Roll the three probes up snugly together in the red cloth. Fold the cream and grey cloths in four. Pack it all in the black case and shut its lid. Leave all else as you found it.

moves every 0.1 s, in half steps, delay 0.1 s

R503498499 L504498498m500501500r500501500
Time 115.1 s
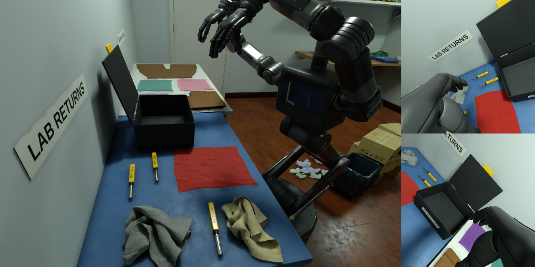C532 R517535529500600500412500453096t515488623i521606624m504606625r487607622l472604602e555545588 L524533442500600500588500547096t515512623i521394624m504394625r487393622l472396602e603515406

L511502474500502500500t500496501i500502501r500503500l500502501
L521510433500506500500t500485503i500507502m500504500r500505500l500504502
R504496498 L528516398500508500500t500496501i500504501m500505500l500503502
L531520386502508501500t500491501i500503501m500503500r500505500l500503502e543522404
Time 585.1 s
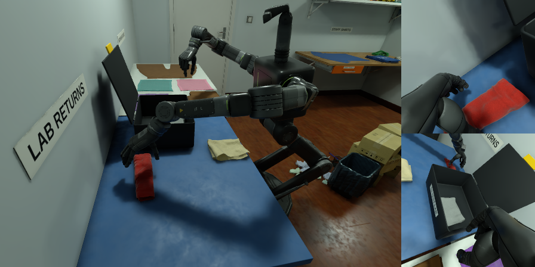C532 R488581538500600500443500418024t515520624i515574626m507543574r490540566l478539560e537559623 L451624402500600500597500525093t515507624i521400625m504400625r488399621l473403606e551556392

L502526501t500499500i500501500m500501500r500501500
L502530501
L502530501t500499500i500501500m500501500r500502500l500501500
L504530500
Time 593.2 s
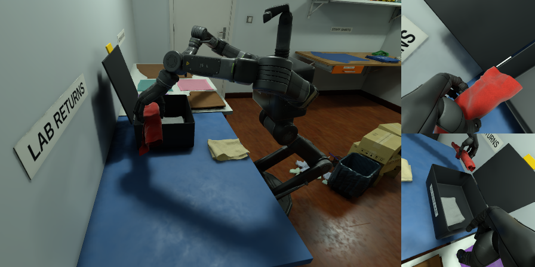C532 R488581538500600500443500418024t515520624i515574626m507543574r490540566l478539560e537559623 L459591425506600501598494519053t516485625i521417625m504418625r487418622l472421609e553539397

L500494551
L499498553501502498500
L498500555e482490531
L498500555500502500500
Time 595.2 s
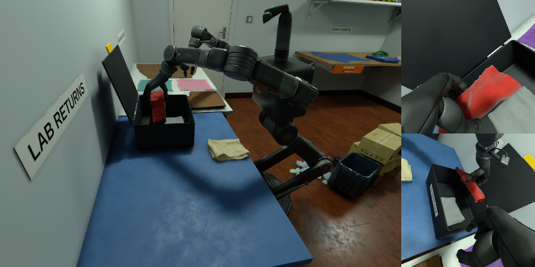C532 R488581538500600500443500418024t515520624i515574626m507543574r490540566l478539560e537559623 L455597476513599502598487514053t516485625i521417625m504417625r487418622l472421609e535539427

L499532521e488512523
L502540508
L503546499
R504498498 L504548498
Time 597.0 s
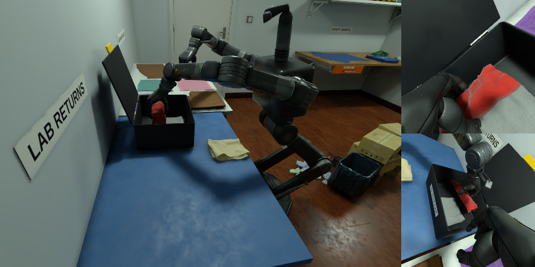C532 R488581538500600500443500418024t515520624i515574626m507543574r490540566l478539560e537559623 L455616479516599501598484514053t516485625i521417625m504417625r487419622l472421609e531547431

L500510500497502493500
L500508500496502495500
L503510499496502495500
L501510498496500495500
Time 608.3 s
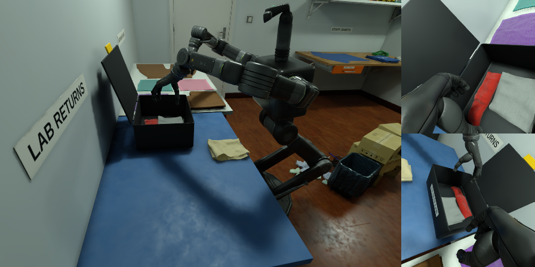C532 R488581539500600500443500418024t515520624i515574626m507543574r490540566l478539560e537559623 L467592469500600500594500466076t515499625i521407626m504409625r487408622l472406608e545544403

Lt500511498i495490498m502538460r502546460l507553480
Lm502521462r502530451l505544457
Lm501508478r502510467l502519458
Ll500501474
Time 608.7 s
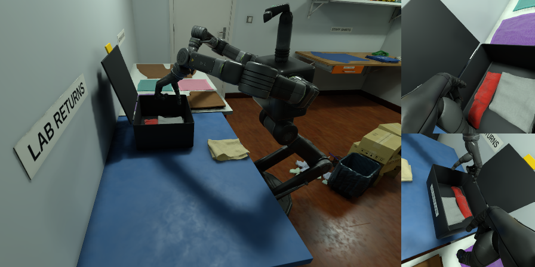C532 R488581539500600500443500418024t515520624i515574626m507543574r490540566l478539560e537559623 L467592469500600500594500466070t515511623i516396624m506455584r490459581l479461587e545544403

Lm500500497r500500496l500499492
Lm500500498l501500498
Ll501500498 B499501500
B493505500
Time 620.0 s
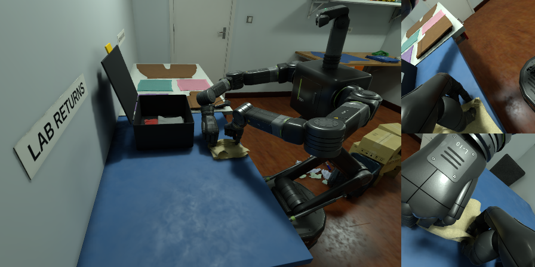C532 R521638451504600496518495402000t516537621i517556622m507543567r490539559l479539553e554588541 L550638458506600494518493402000t516465622i517442623m506456567r490460559l479460554e592574375

Rt500498501i500503501m500501498 Lt499510502i498490502m500502504r500499505l500501503
Ri499503502r499502500l500501500 Lt499509502i498490502m500501504r500500504
Rt500498501i499504502m500501502r499502501l500501501 Lt499508502i498492502r499499503l500500502
Rt500497501i499504502m500500503r500501502l500500502 Lt500507501i499495501r500500502l500500502
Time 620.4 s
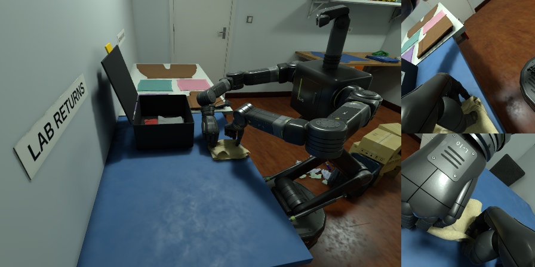C532 R521638450504600495518495402000t516536622i516557623m507544564r490541558l479540552e554588540 L550638457506600495518494402011t515472624i515434625m506458572r491460564l479461557e593574374

Rm500500504r500500503l500499503 Lm500499501
R501504503501500498500m500500504r500499503 Li499496501m500499501r500500501l500500502
Ri499504501r500499503l501499502 Lm500499501
Rt499498501m499500503l501500502 Lm500499501
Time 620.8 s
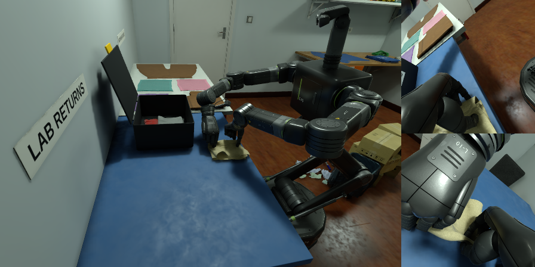C532 R521638450505600495518495402002t516534623i516558624m507544569r490541561l478540555e554588540 L550638457506600495518494402017t515476624i515433625m506457573r490460566l478461559e593574374

R502504501r500500502 Lt500501501i500498501
R502502501t499497501i499504501 Lt500498500i500502500
R502502501500500500500i499505502m500500502r500500502l500500502 L501502498498500499500t501490498i501509498m500500499r500500498l501500498
Rt499496501i499505502m500500502r500500502 L502502497t501483496i502516496m500500497r500500497
Rt500497501i500503501m500500502r500500502l500500502 L503500495t501482495i502516495r500500497l501500497
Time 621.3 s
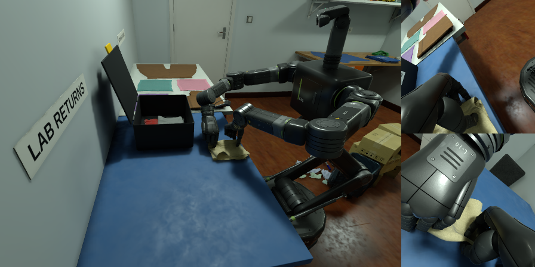C532 R521638450505600495518495402004t515533624i516560625m506544572r490540564l479540558e554588540 L550638457506600494518493402010t515472624i516438625m507457573r490460565l479461559e593574374

R502502501t500498501m500500502 L504500498497502501500t501487496i502511496m500500497r500500497
R502500501498500499500t500500501 L502500497t501491497i501508497m500500497r500500497l501500498
Rt500504499i500498499 L502500497m500500497r500500497l500500498
Rt501511497i501491498m500500497r500500498l500500498 L503500495498500499500t501492498i501508497m500500497r500500497l500500498
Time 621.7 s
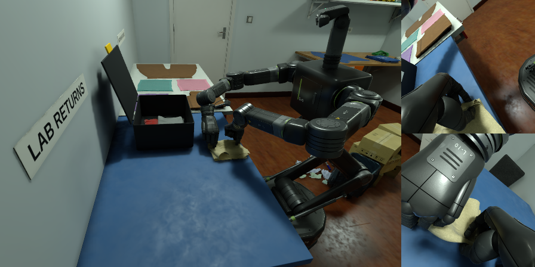C532 R521638450505600495518494402005t515532625i516561625m506544574r490541566l479540559e554588540 L550638456506600493517492402000t516462621i517445623m507457569r490460561l479461556e593574374

Rt501517494i502485495r500500497 Lt501492498i502509497m500500497l500500498
R502500501497500501500m500500497l501500497 L503500495497500498500t501491498i502510497m500500497r500499497l500499498
R502500501i502488496m500500497r500500497 Lm500500497l500499498
Rm500500497r500500497l501501498 L502502497t501490497i501511496l500499498
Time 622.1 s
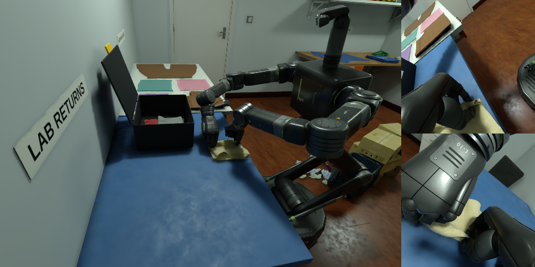C532 R521638450505600494518493402000t516539622i516556624m506544571r490540563l479540557e554589541 L550638455507599492517491402000t516461622i517445624m507456565r490459558l479460553e593574374

Rt501511496m500500497l500500498 L502502497i501512496m500499498r499499499
R502502501t501512496i502488495m500500497r500500497l500500498 Ll500499499
Rm500500497l500500498 Lt501489496r500499499
Rm500500497r500501497l500501498 L501500498t501488496i502512495r500499499
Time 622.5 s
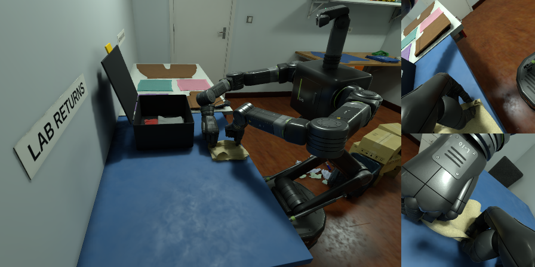C532 R521638450505600493518492402000t516539623i516555624m506544567r490540559l479540554e554589541 L550638455507599492517491402000t515462623i516446624m507455563r490458557l478459551e593573373

Rm500500497l500501498 Lr500499499
Rl500501498 L501502498r500499499
Ri502487495m500501498r499501499 Li502513495
Rl500501499
Rr500501499
Rt501513495r500501499 Lt501487496
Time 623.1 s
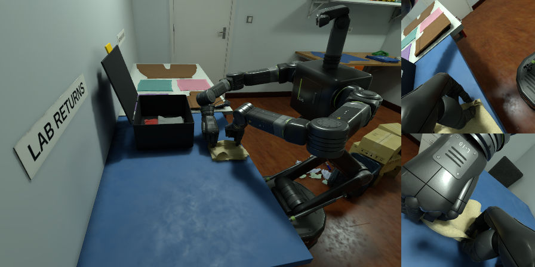C532 R521638450505600493518492402000t516539623i516555624m506545563r490542556l478542551e554589541 L550638455507599492517491402000t515462623i516446624m507455563r490457556l478459551e593573373

Rr500501499 L503500499
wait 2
R501494498 L501496498497500501500i502514494
R501488498500500500500 L502490497
R502482497 L502486497497500501500t501487495
R504480498497500501500 L502482497
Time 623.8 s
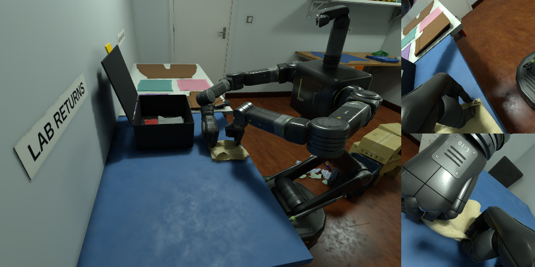C532 R521638450505600493518492402000t516539623i516555624m506545563r490543556l478542551e554589540 L550637454507599491517490402000t515461623i516446624m507455563r490457556l478459551e593573373

R502480497 L503482499497498501500
R502480497497500501500 L504482498
R501476494497500501500 L503480495496500500500
R502474492496500500500 L502476492
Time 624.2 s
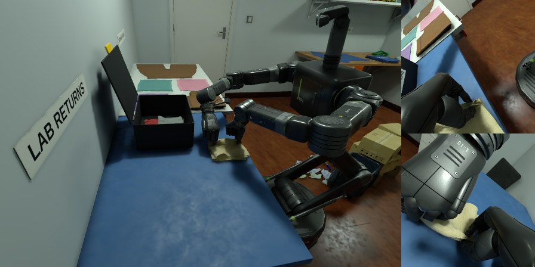C532 R521634449505600492518491402000t516539623i516554624m506545563r490543556l478542551e554587541 L550634454507599489518488402000t515461623i516446624m507455563r490457556l478459551e594571373

R503472490 L503472490496500500500
R504474489497500498500 L503472490
R504472489 L505472491496500500500
R503474490496500500500 L505474491
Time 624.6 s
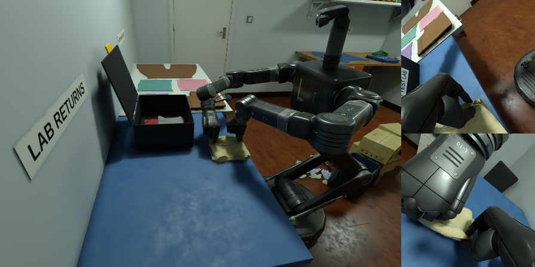C532 R522629447506599490518489402000t516539623i516555624m506545563r490543556l478542551e553586540 L551629451507599487518486403000t515461623i516446624m507455563r490457556l478459551e594568372

R503482495497500501500 L503482495
hold
L502498501
hold
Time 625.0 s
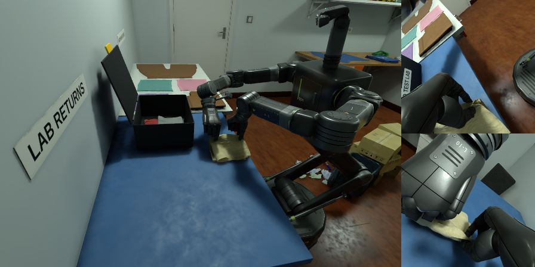C532 R522626445506599488518487402000t516539623i516555624m506545563r490543556l478542551e553585539 L551626450507599486518484403000t515461623i516446624m507455563r490457556l478459551e595567371

hold
R503484495 L504484493
R504470486 L504470486
R504458481 L504460481
R507460481 L506462482e510482492
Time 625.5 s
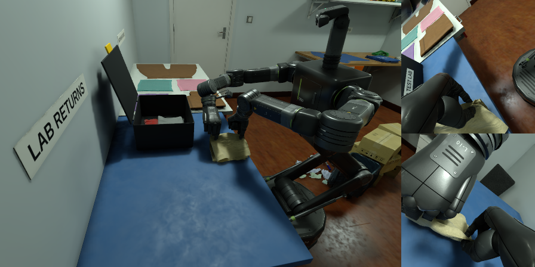C532 R522623444506599488518487402000t516539623i516555624m506545563r490543556l478542551e553584538 L551623448507599486518484403000t515461623i516446624m507455563r490457556l478459551e596566370

R506462482e497474482 L506462482e511480490
R506462482 L504462481e512482491
R502458485 L504458486e512484491
R503456488502500501500 L503458488503500499500e508488495
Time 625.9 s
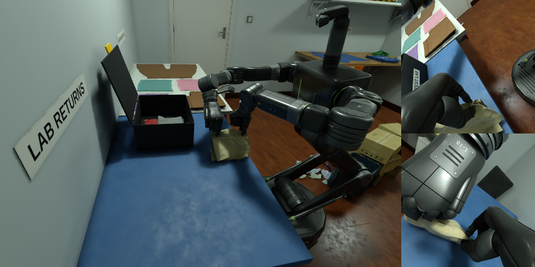C532 R523615440506599488518487402000t516539623i516555624m506545563r490543556l478542551e552579535 L552616444507599486518485403000t515461623i516446624m507455563r490457556l478459551e599562368

R502454489503500502500 L501456491
R502454489502500504500 L499454490503500499500
R502456489502500504500 L501454491502500501500
R500456493503500502500 L501456491503500502500
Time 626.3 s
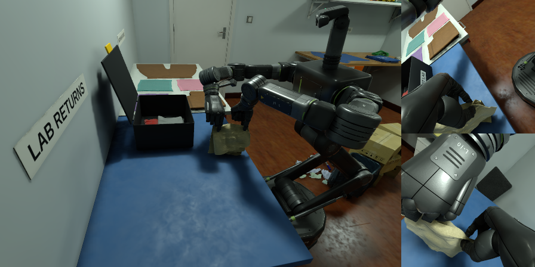C532 R523607437504599490518489402000t516539623i516555624m506545563r490543556l478542551e552574531 L552607442508599488518486403000t515461623i516446624m507455563r490457556l478459551e601559367

R497454498503500502500 L496454500
R491454507502500504500 L491456507503500499500
R487454513501500505500 L486454515503500499500
R488456516502500504500 L486456515e488478516
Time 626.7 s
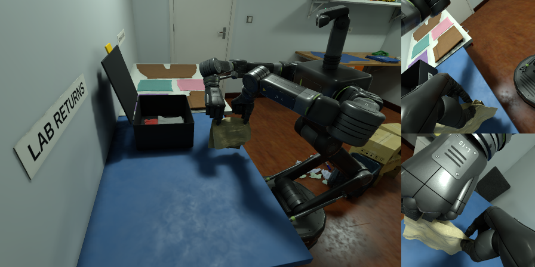C532 R521599437502600492518492402000t516539623i516555624m506545563r490543556l478542551e552569529 L551599442507599490518489402000t515461623i516446624m507455563r490457556l478459551e601557367

R487454513502502504500 L486454515502500501500
R488454512502500504500 L487454513503500502500
R488454512502500504500 L489454514
R489454514502500504500e505466491 L487454513504500500500
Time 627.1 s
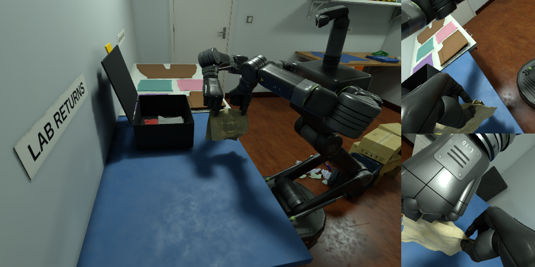C532 R519590439500600494518494402000t516539623i516554624m506545563r490543556l478542551e553563528 L548590445506599492518491402000t515461623i516446624m507455563r490457556l478459551e599553370

R489454514502500504500 L487456513
R486456515502500504500 L486456515
R483464520502500504500 L484462519502500501500
R480470525502500504500 L480470525503500502500
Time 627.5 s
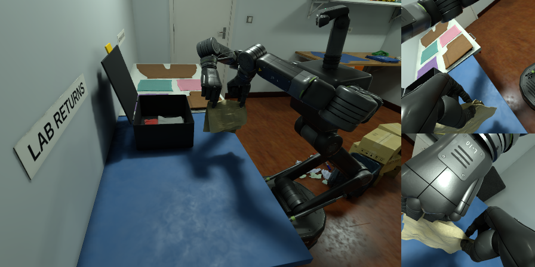C532 R516582442498600495518496402000t516539623i516554624m506545563r490543556l478542551e554557526 L545582447506600494518492402000t515461623i516446624m507455563r490457556l478459551e597550373

R478474529502500504500 L476476528503500502500
R478476529505500503500 L477476531504500500500
R478476529505500503500 L478476529504500500500
R478476529504500505500 L478476529e483488529
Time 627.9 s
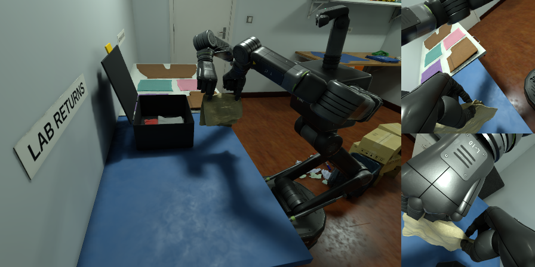C532 R511577447495600498518499402000t516539623i516554624m506545563r490543556l478542551e555554525 L540577452506600496518495402000t515461623i516446624m507455563r490457556l478459551e593548378

R478476529 L476478528503500502500e481486533
R479478527502500504500 L477478526503500502500
R487484518 L487484518
R498494508
